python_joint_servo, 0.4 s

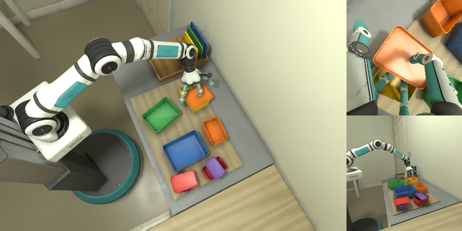R joints 14 58 66 -33 59 -146, 695 -276 80, -10 -46 -89, -87 46 -14, 153, tips 0 -111 135, 31 -10 147, 66 91 133, -18 25 146, -29 -10 147. Torso joints 733. Base. Camera 227 -546 1104, 26 23 -94, 71 -71 2
arm.servo_j([0.243, 1.017, 1.157, -0.573, 1.027, -2.544])
arm.gripper.move(0.153)
arm.move_thumb(0.000, -0.111, 0.135)
arm.move_index(0.031, -0.010, 0.147)
arm.move_middle(0.066, 0.091, 0.133)
arm.move_ring(-0.018, 0.025, 0.146)
arm.move_little(-0.029, -0.010, 0.147)
torso.move(0.733)
base.move(0.000, 0.000, 0.000)

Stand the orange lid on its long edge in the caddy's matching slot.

arm.servo_j([0.188, 1.050, 1.145, -0.781, 1.116, -2.389])
arm.move_thumb(0.000, -0.110, 0.135)
arm.move_index(0.031, -0.010, 0.146)
